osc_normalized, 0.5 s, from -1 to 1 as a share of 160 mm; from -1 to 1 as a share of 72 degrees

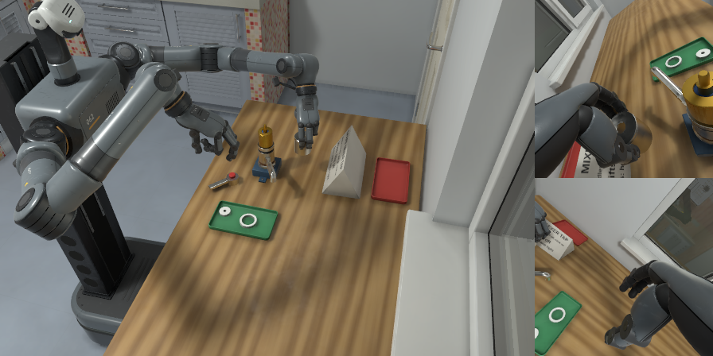R 508 -144 355, 0 0 -100, 100 0 0, 64, tips 17 6 124, 27 86 125, 6 86 125, -13 40 67. L 665 190 146, 0 0 -100, -33 94 0, 46, tips 17 -15 123, 26 -78 125, 6 -77 125, -13 -42 57. Base. Camera 852 -929 1077, -19 69 -70, 97 23 -4

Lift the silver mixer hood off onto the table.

[0.000, 0.000, 0.000, 0.000, 0.000, 0.000, -0.33, 0.000, 0.000, 0.000, 0.000, 0.000, 0.000, 0.000, 0.000, 0.000, 0.000, 0.000, 0.000, 0.040, 0.004, -0.538, -0.005, 0.006, -0.018, 0.35, 0.000, 0.000, 0.000, 0.000, 0.000, 0.000, 0.000, 0.000, 0.000, 0.000, 0.000, 0.000, 0.000, 0.000, 0.000]
